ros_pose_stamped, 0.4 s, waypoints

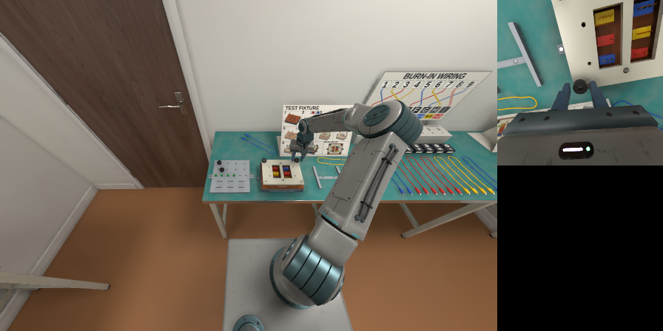R 596 -125 890, 0 0 -100, 12 99 0, 36. Base. Camera 0 149 1572, 63 -1 -78, -1 -100 0
pose: {position: {x: 0.5962, y: -0.1245, z: 0.8895}, orientation: {x: 0.060, y: 0.998, z: -0.001, w: 0.000}}
gripper: {position: 0.0363}
base: {forward: 0.0000, left: 0.0000, turn_left: 0.000}

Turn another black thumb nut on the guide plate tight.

pose: {position: {x: 0.5961, y: -0.1250, z: 0.8891}, orientation: {x: 0.047, y: 0.999, z: 0.000, w: 0.000}}
gripper: {position: 0.0153}
